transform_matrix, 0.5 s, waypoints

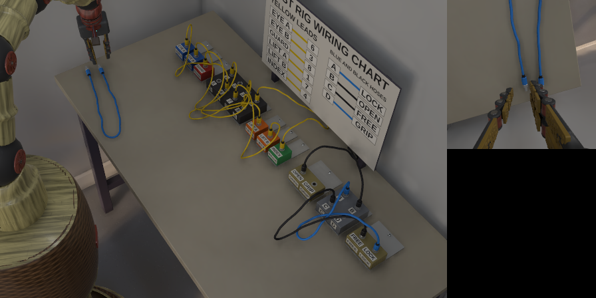R 249 674 91, 1 17 -98, -99 -10 -3, 33. Base. Camera 378 -916 1502, 11 62 -78, 99 -17 1
matrix: 0.103 -0.995 0.008 0.249 -0.980 -0.100 0.174 0.674 -0.173 -0.026 -0.985 0.091; gripper: 0.033
base: 0.000 0.000 0.000

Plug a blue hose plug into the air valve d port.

matrix: 0.233 -0.972 -0.032 0.243 -0.962 -0.235 0.140 0.677 -0.143 -0.002 -0.990 0.056
